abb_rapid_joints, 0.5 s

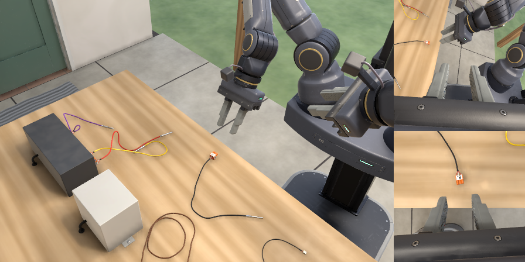R joints 81 25 90 131 102 -47 60, 408 -266 88, 48 -3 -88, -7 -100 0, 34. L joints -3 36 29 63 19 89 125, 463 -25 329, -32 -74 -60, -92 9 38, 30. Torso joints 477. Camera 1014 139 767, -55 -46 -69, -64 77 0
T_ROB_R: MoveAbsJ [80.6,25.1,90.3,131.3,101.9,-47.0,59.9], vmax, fine, tool0;
T_ROB_R: g_MoveTo 34.5;
T_ROB_L: MoveAbsJ [-2.6,35.7,28.7,63.0,19.2,88.7,124.6], vmax, fine, tool0;
T_ROB_L: g_MoveTo 29.7;
Set_torso [476.8];

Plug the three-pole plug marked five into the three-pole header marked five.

T_ROB_R: MoveAbsJ [91.3,24.3,104.3,131.4,109.0,-50.3,55.1], vmax, fine, tool0;
T_ROB_L: MoveAbsJ [-2.7,35.7,28.6,63.0,19.1,88.7,124.6], vmax, fine, tool0;
T_ROB_L: g_MoveTo 30.3;
